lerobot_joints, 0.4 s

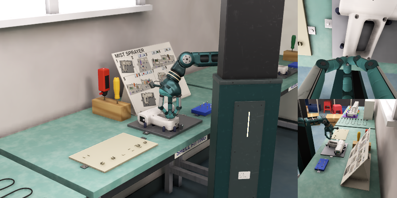R joints -89 -17 106 18 -52 152, 56 261 85, 0 0 -100, 37 -93 0, 0, tips 0 -8 151, 7 4 151, -7 4 152. Torso joints 820. Base. Camera -1553 505 674, 95 -9 -30, -10 -100 0
{"j1.pos": -89.5, "j2.pos": -16.8, "j3.pos": 105.5, "j4.pos": 17.7, "j5.pos": -52.2, "j6.pos": 151.8, "grip.pos": 0, "thumb_x.pos": 0.0, "thumb_y.pos": -8.1, "thumb_z.pos": 151.4, "index_x.pos": 7.0, "index_y.pos": 4.1, "index_z.pos": 151.4, "middle_x.pos": -6.8, "middle_y.pos": 3.9, "middle_z.pos": 151.5, "t1.pos": 819.9, "forward.pos": 0.0, "left.pos": 0.0, "turn_left.pos": 0.0}

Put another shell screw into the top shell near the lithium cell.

{"j1.pos": -89.3, "j2.pos": -16.8, "j3.pos": 104.3, "j4.pos": 18.3, "j5.pos": -51.0, "j6.pos": 150.9, "grip.pos": 0, "thumb_x.pos": 0.0, "thumb_y.pos": -4.7, "thumb_z.pos": 149.7, "index_x.pos": 2.4, "index_y.pos": 0.9, "index_z.pos": 149.1, "middle_x.pos": -2.7, "middle_y.pos": -0.1, "middle_z.pos": 148.5, "t1.pos": 819.8, "forward.pos": 0.1, "left.pos": 0.0, "turn_left.pos": 0.0}
